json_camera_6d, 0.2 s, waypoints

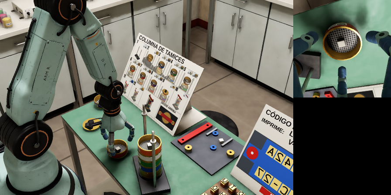R -115 170 1238, 4 80 59, 14 -59 79, 90, tips 0 -53 147, 46 26 147, -46 26 147. Base. Camera 922, -4 -80 -59
{"arm": {"position": [-0.115, 0.170, 1.238], "rotation": [-0.989, -0.054, 0.137, 0.142, -0.593, 0.793], "gripper": 0.090, "thumb": [0.000, -0.053, 0.147], "index": [0.046, 0.026, 0.147], "middle": [-0.046, 0.026, 0.147]}, "base": [0.000, 0.000, 0.000]}

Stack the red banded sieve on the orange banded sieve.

{"arm": {"position": [-0.113, 0.176, 1.244], "rotation": [-0.997, 0.078, -0.023, -0.064, -0.591, 0.804], "gripper": 0.090, "thumb": [0.000, -0.053, 0.147], "index": [0.046, 0.026, 0.147], "middle": [-0.046, 0.027, 0.147]}, "base": [0.000, 0.000, 0.001]}
